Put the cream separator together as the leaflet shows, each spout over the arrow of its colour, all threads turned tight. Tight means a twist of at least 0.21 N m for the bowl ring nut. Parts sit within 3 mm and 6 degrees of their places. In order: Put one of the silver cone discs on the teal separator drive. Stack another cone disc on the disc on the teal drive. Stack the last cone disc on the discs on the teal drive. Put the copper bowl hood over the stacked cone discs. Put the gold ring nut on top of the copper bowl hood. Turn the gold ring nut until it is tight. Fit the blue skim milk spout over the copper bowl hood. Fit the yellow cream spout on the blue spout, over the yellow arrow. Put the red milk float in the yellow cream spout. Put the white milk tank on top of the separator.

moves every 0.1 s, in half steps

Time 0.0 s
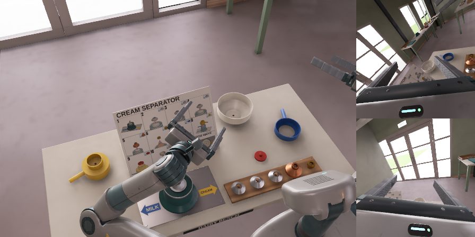C551 R625707481438512577574540554128e703773446 L524726433542521589578541454128e438773363

R500498496 L500498496
R500496496 L500496496
R498490497e498492501 L500490496e500494500
R498480497e498484501 L499480498e502486499
R499468498e498472501 L499468498e502474499
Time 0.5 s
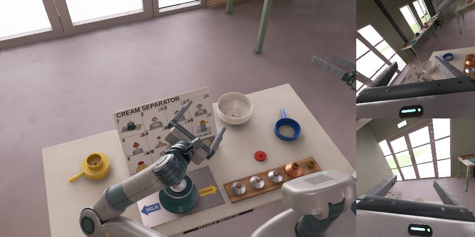C551 R625706481438512577574540554128e703772446 L524725433542521588578541453128e438771363

R500458496e498464501 L499458498e501464497
R500448496e498454501 L500450496e499454498
R500438496e499442503 L500440496e500444500
R500430496e501432502 L500430496e500436504
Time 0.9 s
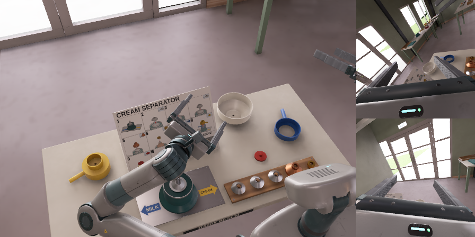C551 R625698481438512577574540554128e703764446 L524717433542521588578541453128e438763363

R499430498e501434502 L498430497e500436504
R501436497e500440500 L498436497e501442502
R501438497e498444501 L499440498e500446500
R500440496e498444501 L501442497e500446500
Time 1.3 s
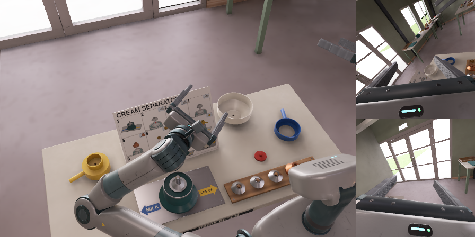C551 R625687481438512577574540554128e704753446 L524706433542521588578541453128e438753364

R498440497e498444501 L501442497e500446500
R498440497e498444501 L500442496e500446500
R498444497e498448501 L498444497e501450497
R500444496e498448501 L498444497e501450497
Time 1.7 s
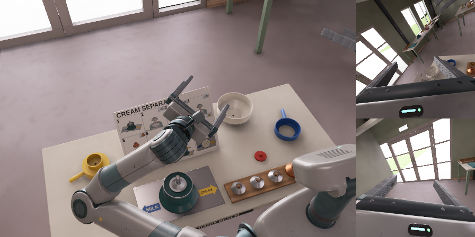C551 R625677481438512577574540554128e704743446 L524697433542521588578541453128e438743364

R500442496e498446501 L498442497e500448500
R500446496e497452502 L500446496e501452497
R500442496e498446501 L500442496e500448500
R498444497e498448501 L500444496e502450499
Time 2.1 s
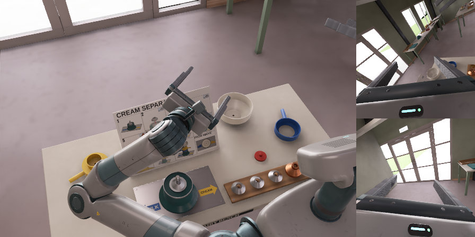C551 R625668481438512577574540554128e704734446 L524688433542521588578541453128e438734364

R500442496e498446501 L498442497e500448500
R500446496e498450501 L500446496e501452497
R500442496e498448501 L501444497e499448498
R498440497e498444501 L501442497e500446500
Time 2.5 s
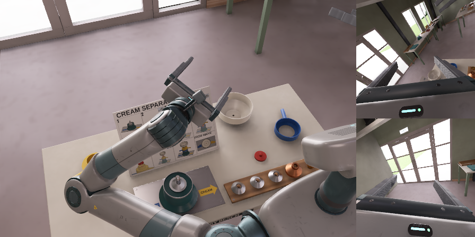C551 R625659481438512577574540554128e704725446 L524678433542521588578541453128e438725364

R498440497e497446502 L498442497e500448500
R500442496e498448501 L498444497e500450500
R500444496e498450501 L498444497e500450500
R500446496e498452501 L500448496e501452497
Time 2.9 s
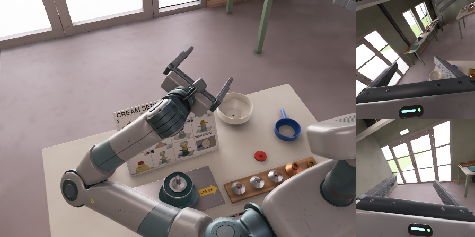C551 R625649481438512577574540554128e704715446 L524669434542521588578541453128e438715364

R500444496e497450502 L500444496e501450497
R498446497e497450502 L500446496e501450497
R498448497e496454500 L500448496e501454497
R498458497e494464501 L500458496e501464495
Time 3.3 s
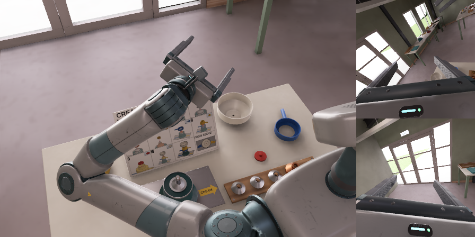C551 R625641481438512577574540554128e704707446 L524660433542521588578541453128e438706364

R500468496e496474500 L498468497e501474495
R500480496 L498480497e500486496
hold
hold
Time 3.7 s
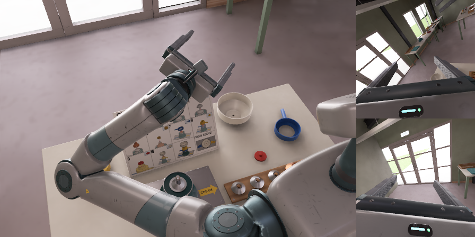C551 R625637481438512577574540554128e703703445 L524656434542521589578541453128e438703363

hold
hold
R495498496502498499500
R487502494501496497500
R474510495500490493500
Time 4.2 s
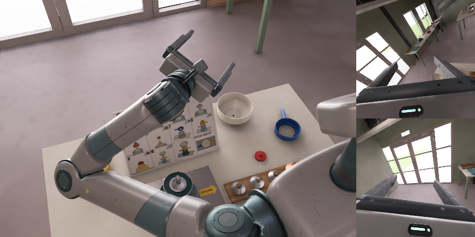C551 R624637481437512577574539555128e703703446 L524656434542521588578541453128e438702363

R456518493503484489500e497506502
R439528492504478486500e496510500
R425538486506470483500e493510500
R412546480505464481500e490514503
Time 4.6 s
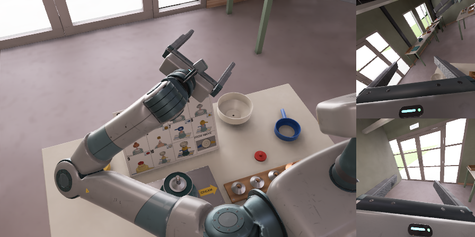C551 R614643480428516568569531565128e703704446 L524656434542521588578541453128e438702363

R400556473507458480500e488516503
R391564465507452480500e486520504 L500498496
R383572455506446483500e483522503
R380576446506442487500e485528502
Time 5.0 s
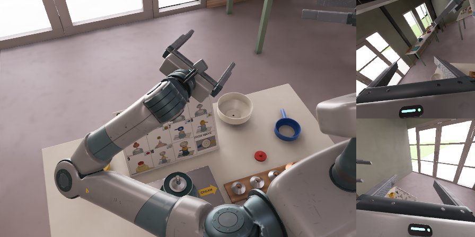C551 R595654475415524546551522583128e701707446 L524656434542521589578541453128e438702363

R379580437507440491500e482530501
R381582429505438497500e484532500
R385580424502438503500e486534499
R390580421500440512500e482538497
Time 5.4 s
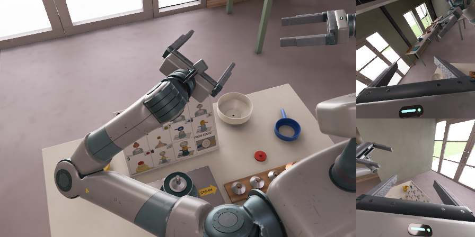C551 R575668464404524515519519596128e698712446 L524656434542521589578541453128e438702363

R398578421497444518500e481540495
R405576426494452525500e482544492
R411574436490462529500e483544491
R418578448486472531500e482546490
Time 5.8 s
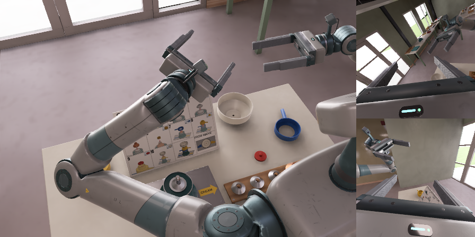C551 R559681452401511487490523597128e696718445 L524656433542521588578541453128e438702363

R424584466483484534500e483546487
R430596481481496530500e484548484
R435612497480508526500e485546483
R441632507480518517500e486546480
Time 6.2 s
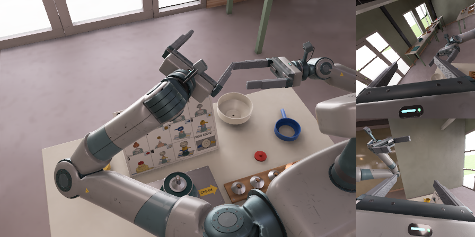C551 R547698450402492484482531593128e694726442 L524656433542521588578541453128e438702363

R447656513480528509500e487546478
R455678515483536499500e487546478
R467698510486540488500e486546476
R478706502490542478500e484544477
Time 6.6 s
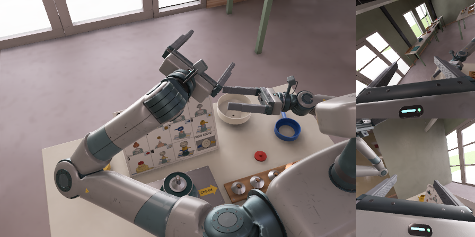C551 R540727452401491505501541591128e691735438 L524656433542521588578541453128e438702363

R490708492494540471500e485540479
R500704481497538464500e482538481
R512696470502534460500e481534483
R520684460502530457500e481532483
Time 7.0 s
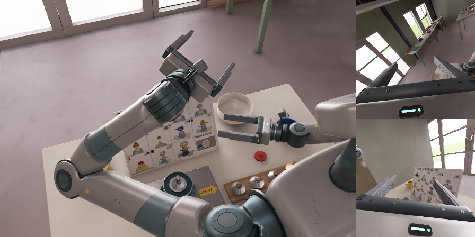C551 R540761449404510526528539588128e689743433 L524656433542521588578541453128e438702363

R530674452503526454500e480532482
R537662445505522453500e480532482
R543648440506516455500
R548634437506512455500
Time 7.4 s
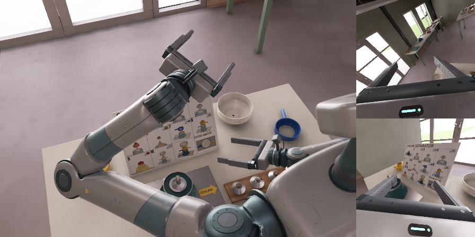C551 R546789440414533538547526584128e686749429 L524656433542521588578541453128e438702363

R550620435505508457500
R551604437506506459500
R550592440505504462500
R548578444505502465500
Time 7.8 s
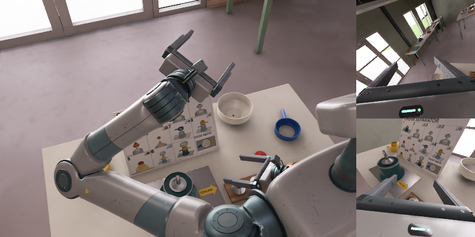C551 R554807430425550543555511583128e684753425 L524656433542521588578541453128e438702363

R543566451502500468500e485514495
R538552459503500473500e487510498
R531540466502498480500e490506499
R522528475501498486500
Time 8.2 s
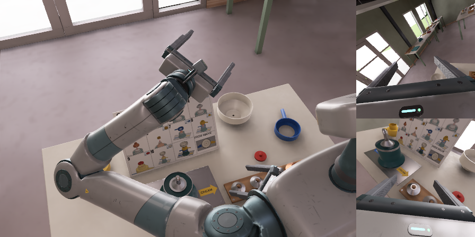C551 R560815424433560544555502583128e683755424 L524656433542521588578541453128e438702363

R513516483
R507506491500500496500
hold
hold
hold
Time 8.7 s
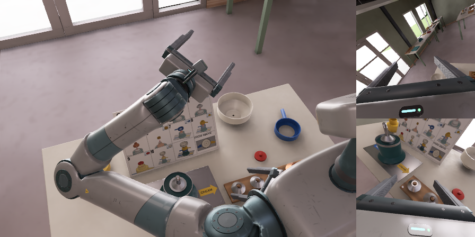C551 R561817423434562543555500583128e682756423 L524656433542521588578541453128e438702363

hold
hold
R501498497
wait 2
R501498497500500500460
R501498497500500500460
R502498499500500500460
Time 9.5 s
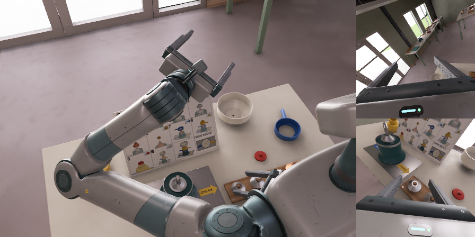C551 R561817422434562543555500583088e682756423 L524656433542521588578541453128e438702363

R502498499500500500482
hold
hold
R499502498
R490516506
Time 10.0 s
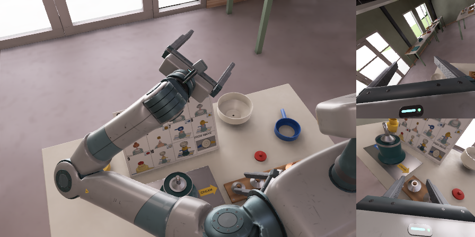C551 R561817422434562543555500583074e682756423 L524656433542521588578541453128e438702363

R481532511
R484546512
R491552505
R497544499
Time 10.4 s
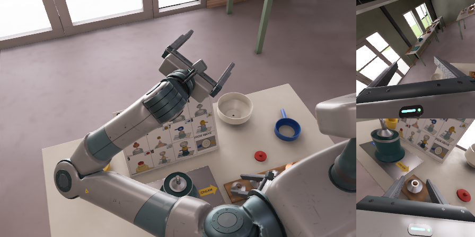C551 R559825424434562543555500583074e679758423 L524656433542521588578541453128e438702363

R501530497
R503518498
R502510499
hold
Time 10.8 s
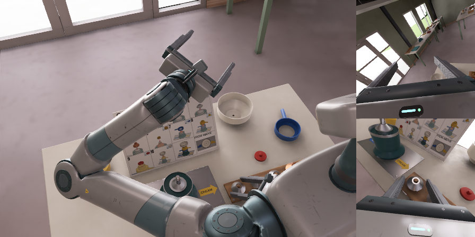C551 R559828424434562543555500583074e679759421 L524656433542521589578541453128e438702363

hold
R502500499500500500460
R502498499500500500460
R502498499500500500460
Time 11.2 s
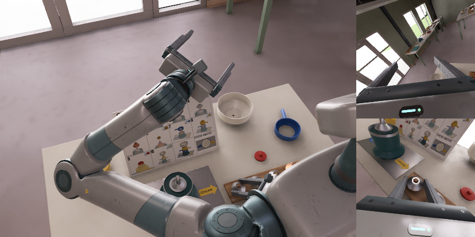C551 R559828424435562543555500583056e679759421 L524656433542521588578541453128e438702363

R501498497500500500490
R501498497501500502490
R501498497501500502490
hold
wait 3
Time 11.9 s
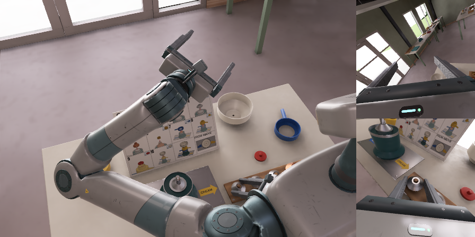C551 R559828424434561544555500583056e679759421 L524656433542521588578541453128e438702363

R500470500
R495440499
R473412497500496500500
R445402493500494500500
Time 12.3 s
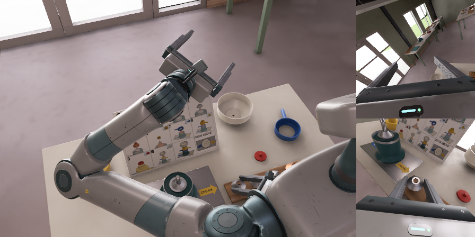C551 R558821424434561543555500584056e679758423 L524656433542521589578541453128e438702363

R418404491500492500500
R401408489500490500500
R388416487500490500500
R382422486498490501500
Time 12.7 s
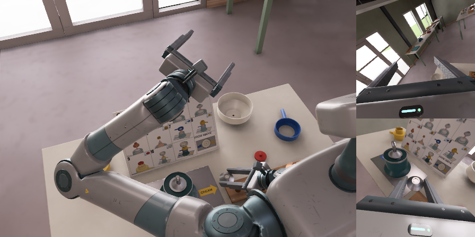C551 R542805423432562540551500586056e665758430 L524656433542521589578541453128e438702363

R378428486498490501500
R376432487498490501500
R372440488498490501500
R371448486498490501500
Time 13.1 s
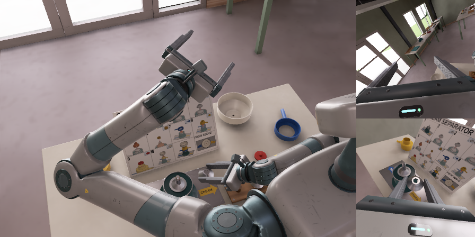C551 R521794421430562535546502589056e644759436 L524656433542521589578541453128e438702363

R371464486500490500500
R378482486500492500500
R405512489498494501500
R439536492498494501500
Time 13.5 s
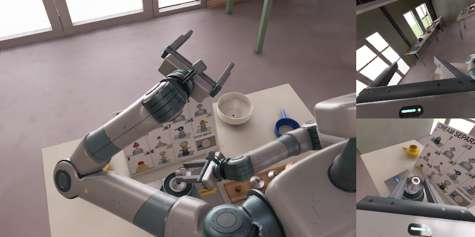C551 R500791419428562532542502591056e624757437 L523656433542521589578541454128e438702363

R472546496
R494542497
R502526499
hold
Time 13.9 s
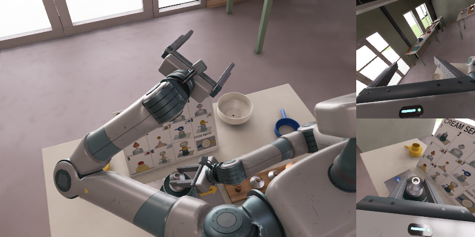C551 R497798418427562530540503592056e622759435 L524656433542521589578541453128e438702363

hold
hold
hold
hold
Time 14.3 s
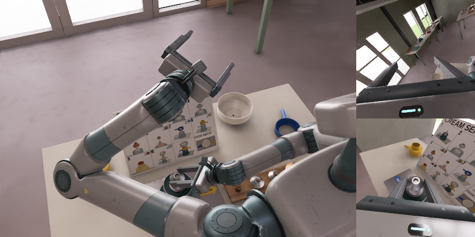C551 R496798418427562530540502592056e622759435 L523656433542521589578541453128e438702363

hold
R504498500
R504498500
R504498500
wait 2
R503500498502500499500
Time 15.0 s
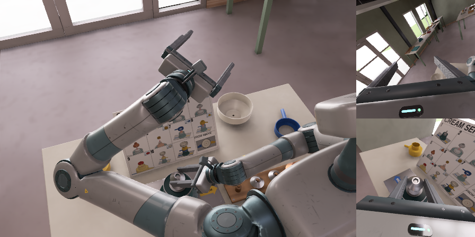C551 R497798418427562530540503592056e622759435 L523656433542521589578541453128e438702363

R503504498
R503514498
R504522500502500499500
R504532500
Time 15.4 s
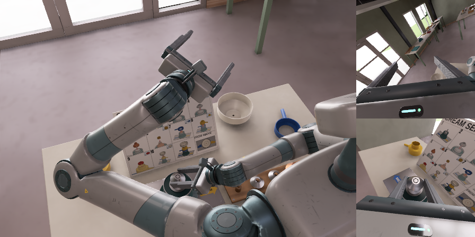C551 R497801418428562530540501592056e622759434 L523656433542521589578541453128e438702363

R503540498
R503538498
R502528499
R503516501
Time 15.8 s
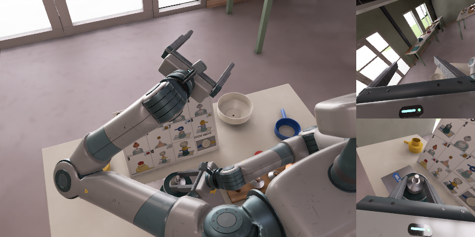C551 R497807418428562531540501592056e623761432 L523656433542521589578541453128e438702363

hold
R503502498
hold
hold
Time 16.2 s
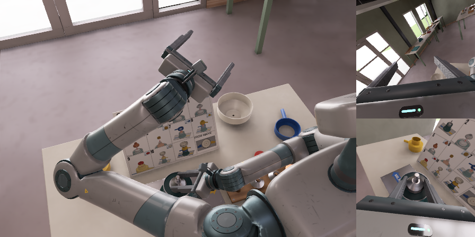C551 R497808418428562531540501592056e623761432 L523656433542521589578541453128e438702363

hold
R502498499500500500512
hold
hold
hold
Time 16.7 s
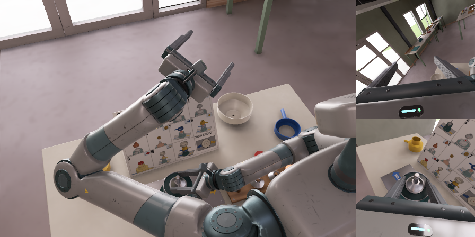C551 R497808418428562531540501592068e623761432 L523656433542521589578541453128e438702363

hold
hold
R502470499
R504444500
R514432501500502500500
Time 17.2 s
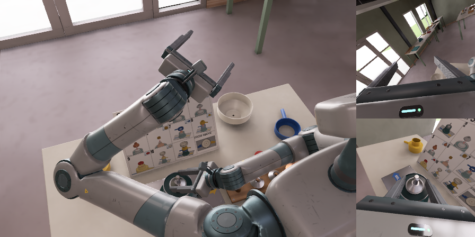C551 R497804418428562531540501592068e623760433 L523656433542521589578541453128e438702363

R533440504
R565462508500504500500
R598484512500506500500
R622502514500508500500
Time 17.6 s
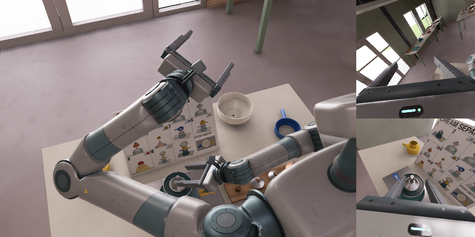C551 R506797420429563532542501591068e629758436 L523656433542520588578541453128e438702363

R632514515500508500506
R635520516500508500500
R635526516502508499500
R634530514502508499500
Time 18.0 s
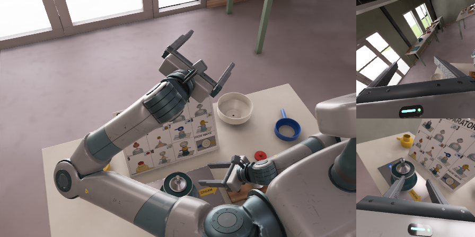C551 R528800422430563535546501589074e651757436 L524656433542521588578541453128e438702363

R634532514502508499500
R632534515500508500500
R633534517500508500500
R632536515500508500500
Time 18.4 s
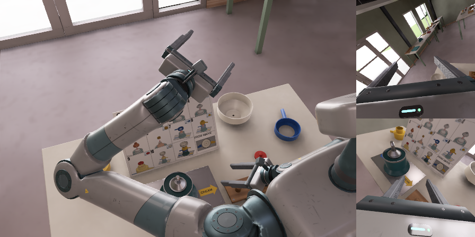C551 R550806425432563538550501587074e673753432 L524656433542521588578541453128e438702363

R632536515502508499500
R629536514502508499500
R622534514500508500500
R601530510500506500500
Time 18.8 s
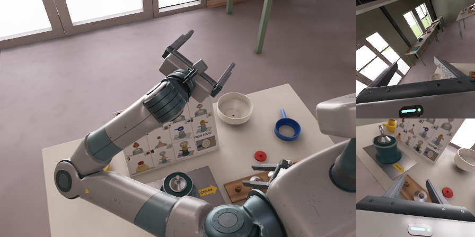C551 R572812428434563542554500584074e693746427 L524656433542521588578541453128e438702363

R577522508
R546514503
hold
hold
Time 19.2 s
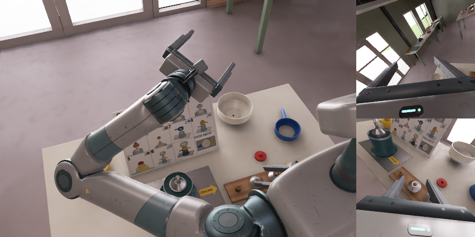C551 R582815429435563543555500584074e701741424 L524656433542521588578541453128e438702363

hold
hold
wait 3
R498498497
R496498498
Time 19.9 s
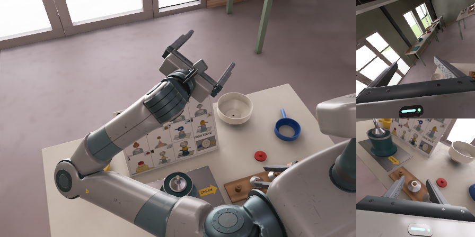C551 R582816429435563543555500583074e701741424 L524656433542521588578541453128e438702363

hold
hold
hold
R491514505
R485530509
